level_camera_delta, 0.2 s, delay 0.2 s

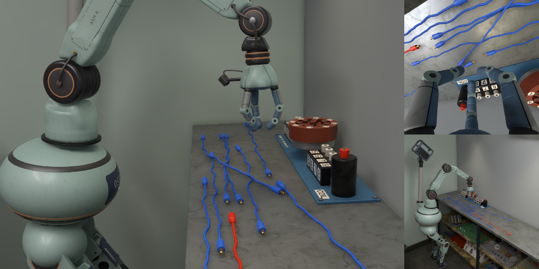R 134 273 1120, 3 100 -8, 77 3 64, 27, tips 0 -24 146, 18 10 146, -18 10 146. Base. Camera 432, -1 25 97, 100 5 0

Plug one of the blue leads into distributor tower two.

R521546452497518493483t500502499i497499499m503499499
